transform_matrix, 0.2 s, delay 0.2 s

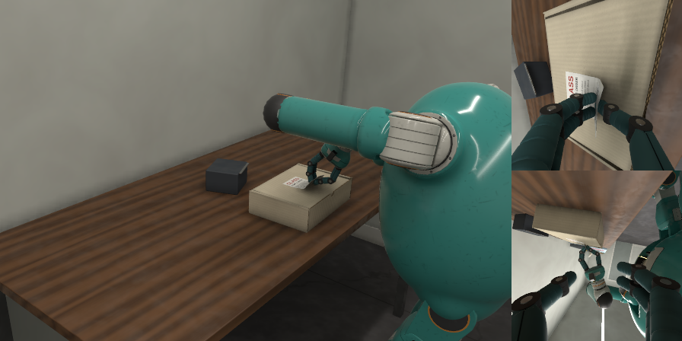R 312 -342 150, 16 95 -26, -97 9 -25, 57, tips 0 -38 145, 12 37 146, -12 37 147. L 397 -78 102, 52 2 -86, -86 0 -52, 0, tips 0 6 145, 12 -8 145, -12 -8 146. Base. Camera -263 1205 704, 52 -76 -38, -82 -58 3
right matrix: 0.210 -0.965 0.155 0.312 -0.292 0.090 0.952 -0.342 -0.933 -0.245 -0.263 0.150; gripper: 0.057; thumb: 0.000 -0.038 0.145; index: 0.012 0.037 0.146; middle: -0.012 0.037 0.147
left matrix: 0.008 -0.855 0.518 0.397 -1.000 0.005 0.022 -0.078 -0.022 -0.518 -0.855 0.102; gripper: 0.000; thumb: 0.000 0.006 0.145; index: 0.012 -0.008 0.145; middle: -0.012 -0.008 0.146
base: 0.000 0.000 0.000

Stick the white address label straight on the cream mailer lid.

right matrix: 0.210 -0.965 0.155 0.312 -0.292 0.089 0.952 -0.342 -0.933 -0.245 -0.263 0.150; gripper: 0.058
left matrix: 0.008 -0.969 0.245 0.402 -1.000 -0.005 0.015 -0.079 -0.013 -0.245 -0.969 0.102; gripper: 0.004; thumb: 0.000 0.012 0.145; index: 0.012 -0.012 0.145; middle: -0.012 -0.012 0.146
